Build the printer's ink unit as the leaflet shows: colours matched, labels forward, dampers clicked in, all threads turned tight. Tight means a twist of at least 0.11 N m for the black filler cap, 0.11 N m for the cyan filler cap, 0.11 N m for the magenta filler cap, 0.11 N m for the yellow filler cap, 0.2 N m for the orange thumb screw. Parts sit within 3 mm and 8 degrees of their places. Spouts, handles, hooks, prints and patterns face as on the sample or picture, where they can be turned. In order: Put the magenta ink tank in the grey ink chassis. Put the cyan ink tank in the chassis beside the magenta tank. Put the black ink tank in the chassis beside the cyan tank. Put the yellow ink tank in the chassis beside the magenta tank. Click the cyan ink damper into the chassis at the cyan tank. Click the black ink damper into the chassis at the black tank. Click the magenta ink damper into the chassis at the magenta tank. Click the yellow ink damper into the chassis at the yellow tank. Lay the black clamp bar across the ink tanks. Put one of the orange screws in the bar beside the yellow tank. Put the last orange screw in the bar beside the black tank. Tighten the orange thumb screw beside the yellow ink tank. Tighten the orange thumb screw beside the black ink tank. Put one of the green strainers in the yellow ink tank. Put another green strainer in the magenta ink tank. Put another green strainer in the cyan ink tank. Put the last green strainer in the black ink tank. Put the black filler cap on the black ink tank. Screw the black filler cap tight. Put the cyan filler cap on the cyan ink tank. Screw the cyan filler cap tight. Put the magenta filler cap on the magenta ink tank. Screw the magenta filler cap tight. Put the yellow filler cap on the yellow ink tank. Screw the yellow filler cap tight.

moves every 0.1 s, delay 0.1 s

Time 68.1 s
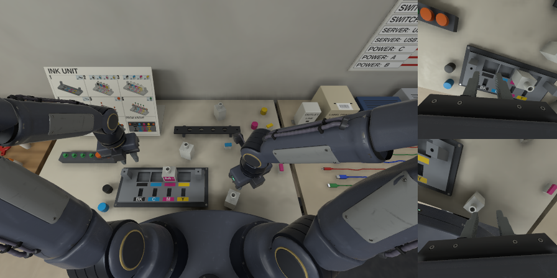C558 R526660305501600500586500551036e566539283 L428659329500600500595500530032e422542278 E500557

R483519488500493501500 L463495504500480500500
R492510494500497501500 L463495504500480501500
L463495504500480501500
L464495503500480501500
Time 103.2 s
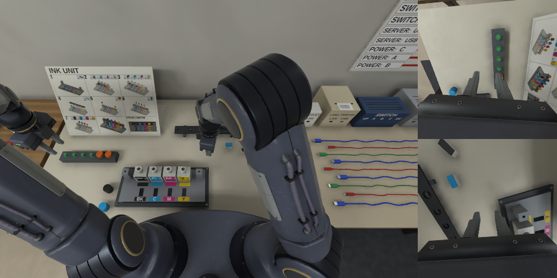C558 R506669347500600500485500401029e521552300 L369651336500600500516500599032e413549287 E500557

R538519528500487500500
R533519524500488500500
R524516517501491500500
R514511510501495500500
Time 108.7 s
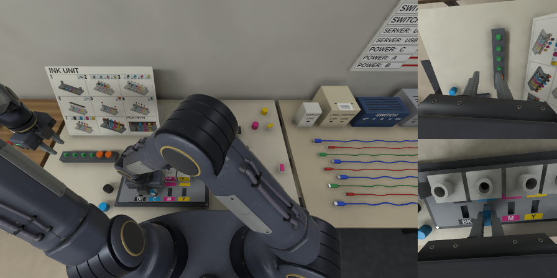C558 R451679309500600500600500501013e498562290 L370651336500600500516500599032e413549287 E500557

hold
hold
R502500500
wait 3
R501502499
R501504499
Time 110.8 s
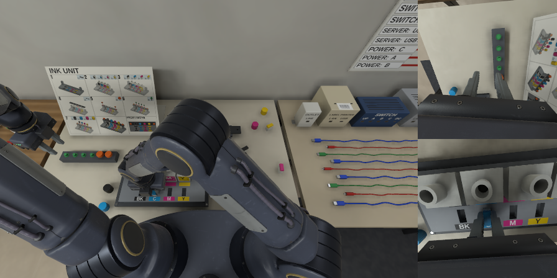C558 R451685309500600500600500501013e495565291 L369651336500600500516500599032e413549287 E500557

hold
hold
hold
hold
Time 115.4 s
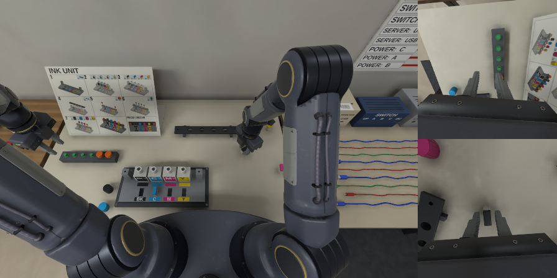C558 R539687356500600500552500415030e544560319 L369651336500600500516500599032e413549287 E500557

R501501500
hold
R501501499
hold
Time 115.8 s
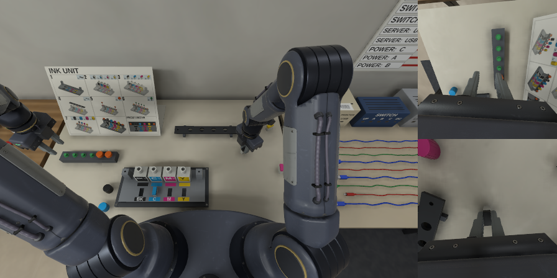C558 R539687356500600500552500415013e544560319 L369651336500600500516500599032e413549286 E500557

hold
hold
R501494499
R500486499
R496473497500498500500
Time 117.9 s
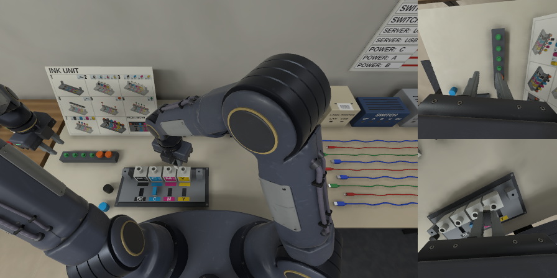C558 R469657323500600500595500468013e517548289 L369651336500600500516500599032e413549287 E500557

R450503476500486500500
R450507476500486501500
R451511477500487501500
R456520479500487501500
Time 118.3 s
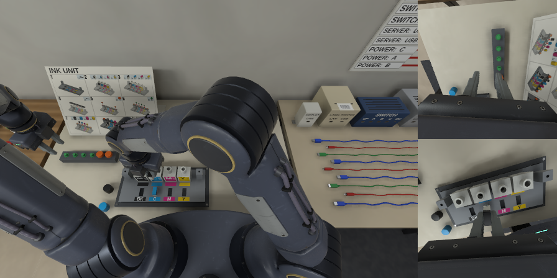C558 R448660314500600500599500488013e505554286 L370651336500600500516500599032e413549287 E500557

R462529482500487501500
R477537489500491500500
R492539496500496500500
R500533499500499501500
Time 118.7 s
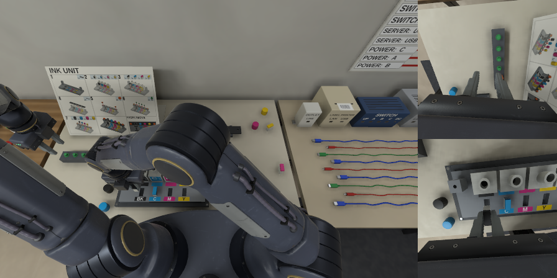C558 R437673309501600500600499501013e494565287 L370651336500600500516500599032e413549287 E500557

R502523499
R501511499
hold
R501500500
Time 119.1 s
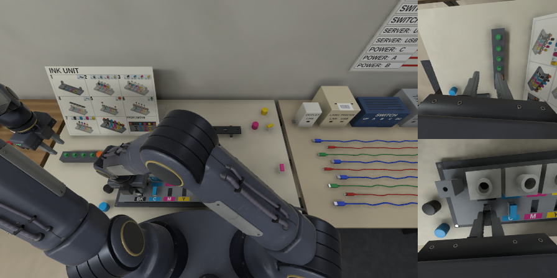C558 R437679309500600500600500501013e491568288 L370651336500600500516500599032e413549287 E500557

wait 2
R502502499
R502504499
R502507499
R501509499
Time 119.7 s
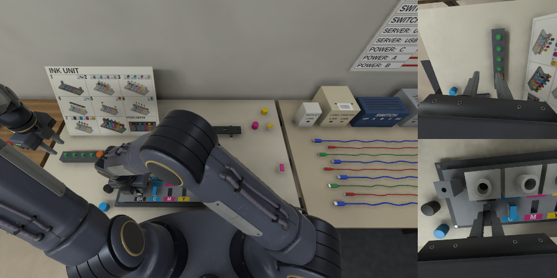C558 R438681309500600500600500501013e491569289 L370651336500600500516500599032e413549287 E500557

R501510499
R500510499
R501510499
R501510499
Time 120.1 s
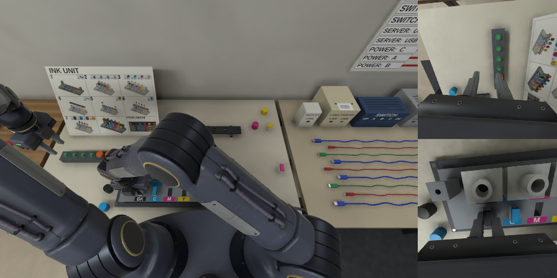C558 R438684308500600500600500501013e490571289 L370651336500600500516500599032e413549287 E500557

R501510499
R501513499
R501514499
R502513499
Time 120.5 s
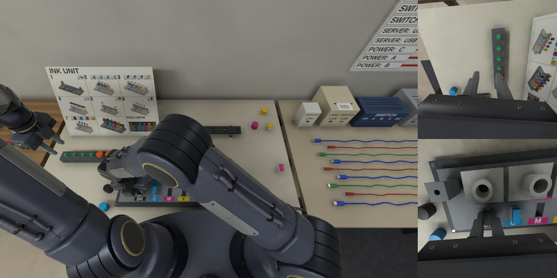C558 R437685309500600500600500501013e489571290 L369651336500600500516500599032e412549287 E500557

R502507499
R501501499500500500513
R501500499
hold
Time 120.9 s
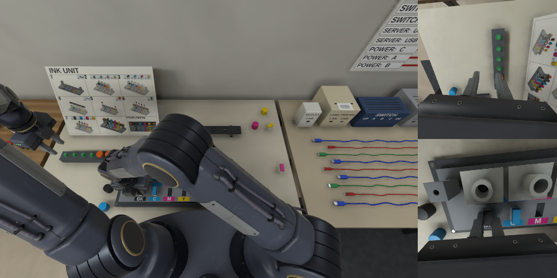C558 R438685308500600500600500501013e490571289 L370651336500600500516500599032e413549287 E500557

hold
hold
hold
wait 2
R501492499
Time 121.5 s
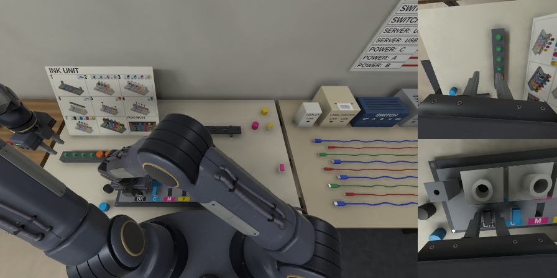C558 R438685308500600500600500501026e490571289 L370651336500600500516500599032e413549287 E500557

R502481500
R503466500
R508458500501500500504
R524461503
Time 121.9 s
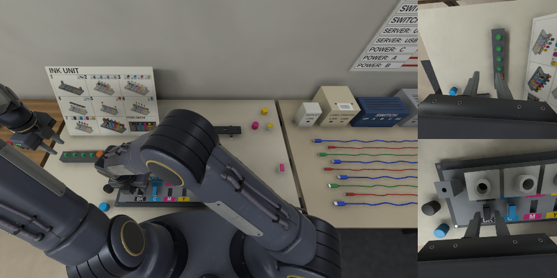C558 R438675309500600500600500501026e495563287 L370651336500600500516500599032e413549287 E500557

R541474506500501500500
R552485509e538474507
R554492509e537477508
R555496508500501500500e535480506
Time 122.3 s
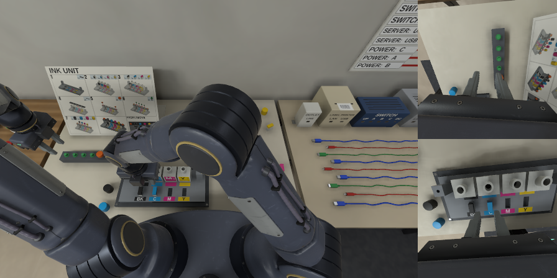C558 R455664312499600501600501500026e510551289 L370651336500600500516500599032e413549287 E500557

R554498508e534483504
R555500508500501499500
R555501509500501499500
R556501509
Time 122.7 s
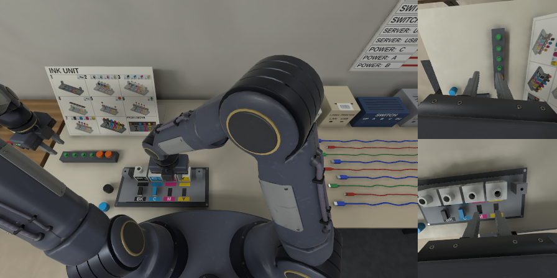C558 R477663316500600501600500498030e524545290 L370651336500600500516500599032e413549287 E500557

R555502509500501500500
R556503509
R556504509500501499500
R556505509500501499500
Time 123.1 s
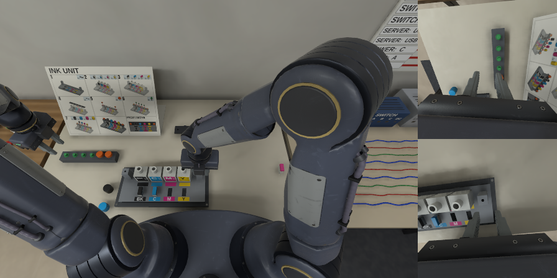C558 R500664320499600500600501497030e538542292 L369651336500600500516500599032e413549287 E500557

R556506509500501500500
R555507508500501500500
R555507509
R555507509500501499500
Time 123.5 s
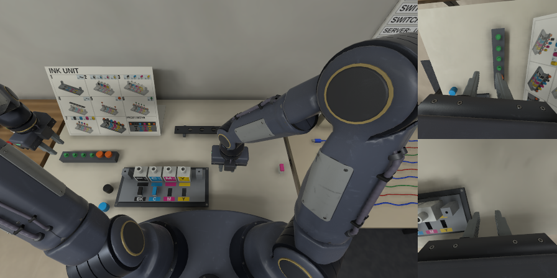C558 R522666324499600500600501496030e552541293 L369651336500600500516500599032e413549287 E500557

R555508509
R555509508500501500500
R554510509500501500500
R555511509500502499500
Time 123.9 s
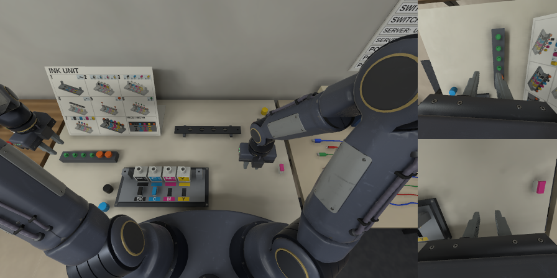C558 R545669328499600500600501495030e564543295 L369651336500600500516500599032e413549287 E500557

R554513509
R552515508
R549517508501501500500
R535516505
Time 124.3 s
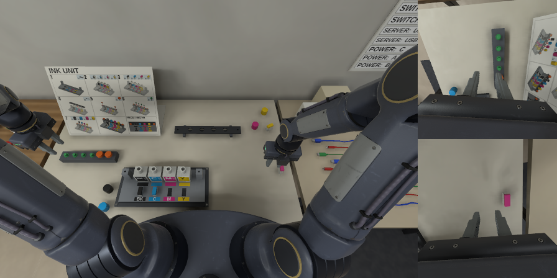C558 R567674333500600500600500493030e574547298 L369651336500600500516500599032e412549287 E500557

R521514503
R509509501
hold
hold
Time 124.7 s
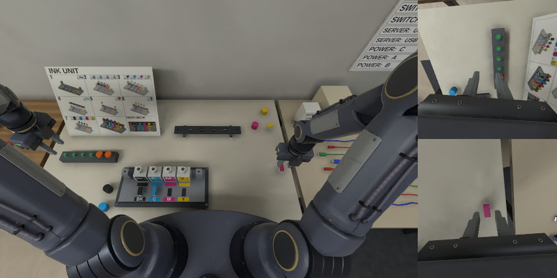C558 R575679334500600500600500492030e577550301 L369651336500600500516500599032e412549287 E500557

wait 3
R500501500
hold
hold
R500501499
hold
R500502499
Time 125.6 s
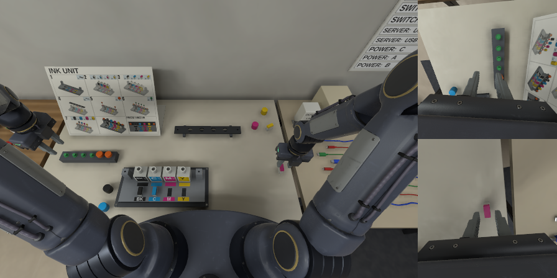C558 R574679334500600500600500492030e576550301 L369651336500600500516500599032e412549287 E500557

R500509500500499500500
R500516500500498500500
R500519499
R500518499
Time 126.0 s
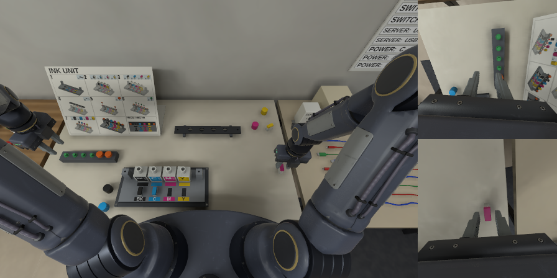C558 R574684334500600500600500494030e576553306 L369651336500600500516500599032e412549287 E500557

R501512499500500500500
R501505499
hold
R500501499500500500470
hold
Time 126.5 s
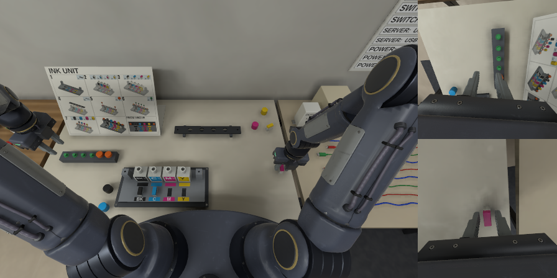C558 R574687334500600500600500494030e576555309 L369651336500600500516500599032e412549287 E500557

hold
hold
hold
hold
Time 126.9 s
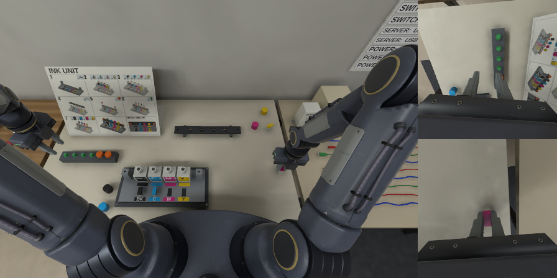C558 R574687334500600500600500494013e576555309 L369651336500600500516500599032e412549287 E500557

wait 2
R500494499
R498485499
R488476496
R475471493500499500500
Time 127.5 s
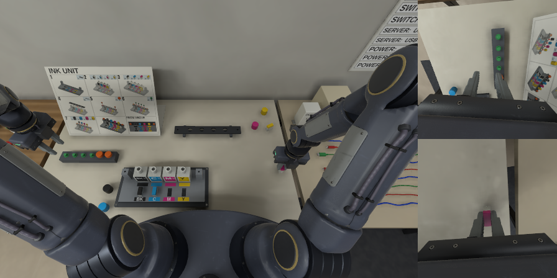C558 R573683334500600500600500494013e575551304 L369651336500600500516500599032e412549287 E500557

R461472490
R454478489500499500500
R449483488
R448486488
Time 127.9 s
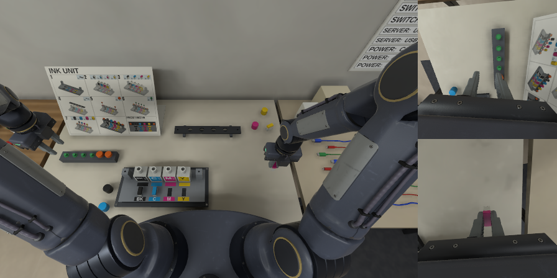C558 R557672330500600500600500495013e566544295 L369651336500600500516500599032e413549287 E500557

R447489487500499501500
R446490487
R446492486
R446493487500499500500
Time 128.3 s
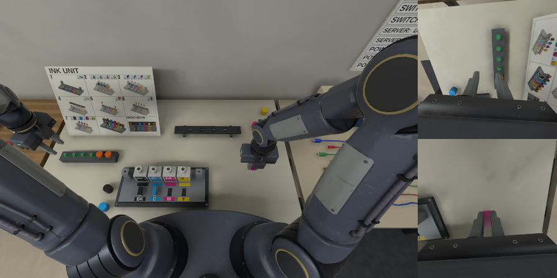C558 R535667325500600500600500496013e555541292 L369651336500600500516500599032e413549287 E500557

R446494487
R446495487499499501500
R446497487499499501500
R446498487500499501500
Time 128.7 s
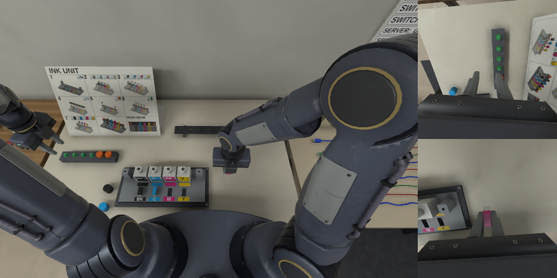C558 R512664320500600500600500497013e542541291 L369651336500600500516500599032e413549287 E500557

R446500487
R446501487500499501500
R446503488500498501500
R446505487
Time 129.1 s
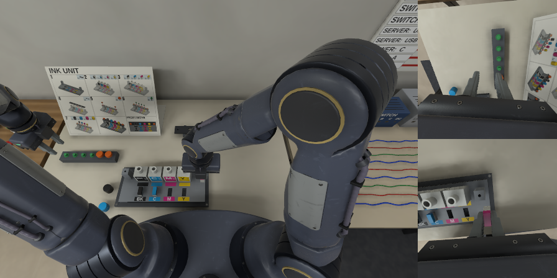C558 R490664315500600500600500499013e527544289 L369651336500600500516500599032e413549287 E500557

R447510487
R451516488500499500500
R463525491
R476531494
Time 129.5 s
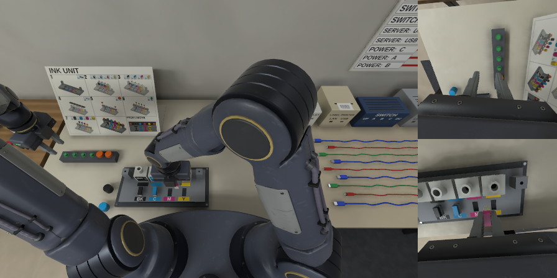C558 R468669310501600500600499501013e511551289 L369651336500600500516500599032e413549287 E500557

R490529497
R498521499
R502512500
hold
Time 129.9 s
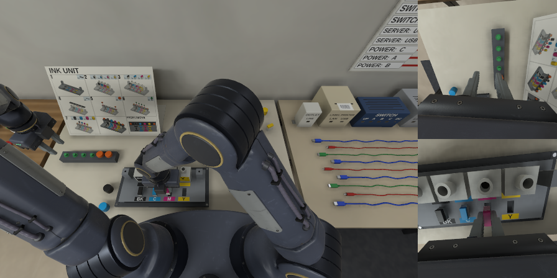C558 R464679309500600500600500501013e504557291 L370651336500600500516500599032e413549287 E500557

hold
R501500499
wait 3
R502500498
hold
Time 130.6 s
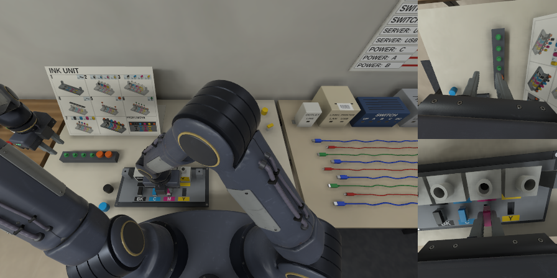C558 R464679309500600500600500501013e505556291 L370651336500600500516500599032e413549287 E500557

R501501499
hold
hold
R501502499
R501504499
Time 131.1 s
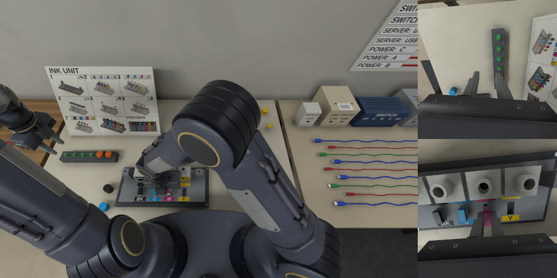C558 R464680309500600500600500501013e504557291 L370651336500600500516500599032e413549287 E500557

R501507499
R501509500
R501510500
R501511499
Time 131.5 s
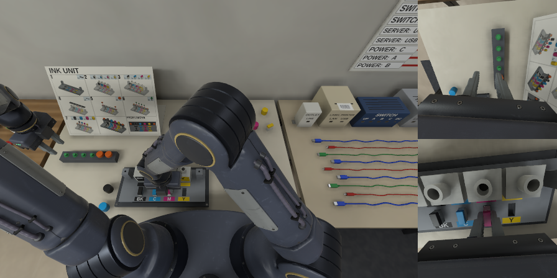C558 R464683309500600500600500501013e503559292 L370651336500600500516500599032e413549287 E500557

R501510499
R501510499
R501510499
R501513499
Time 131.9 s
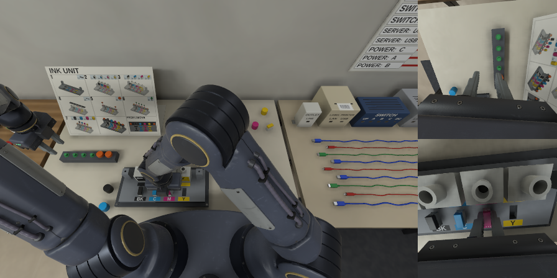C558 R464685309500600500600500501013e501560292 L369651336500600500516500599032e413549287 E500557

R501514499
R501513499
R501507499
R501501499500500500513
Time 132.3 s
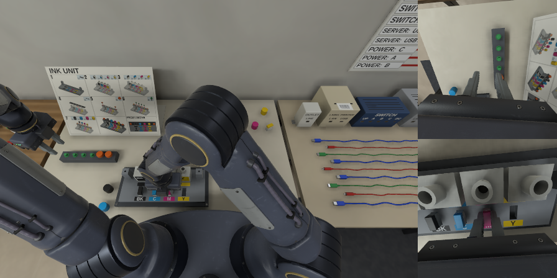C558 R464685309500600500600500501013e501560293 L369651336500600500516500599032e413549287 E500557

R501500499
hold
hold
hold
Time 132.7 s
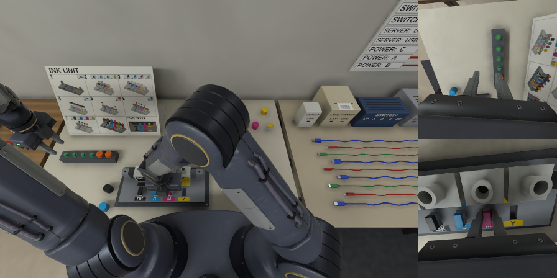C558 R464685309500600500600500501026e502560292 L370651336500600500516500599032e413549287 E500557

hold
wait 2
R501491499
R501480499
R504464501500501500500
